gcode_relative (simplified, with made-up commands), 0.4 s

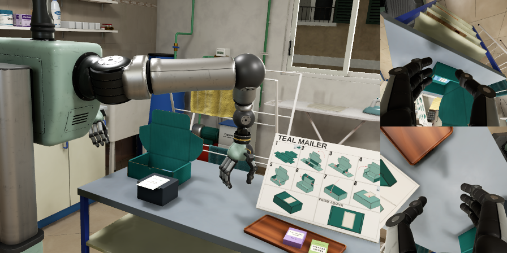R 506 -449 123, 0 0 -100, -73 69 0, 68, tips 0 -44 145, 23 42 147, 0 42 147, -23 42 147. L 544 201 146, 8 -39 -92, 94 34 -7, 45, tips 0 32 145, 23 -31 146, 0 -30 146, -23 -30 147. Base. Camera -708 -869 639, 86 44 -25, 47 -88 5

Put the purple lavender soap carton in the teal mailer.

T1 G91 G1 X-53.0 Y-107.5 Z-3.6 A0.0 B-0.1 C25.3 S68.4
T2 G91 G1 X-0.1 Y-0.5 Z0.4 A0.0 B0.0 C0.0 S45.4
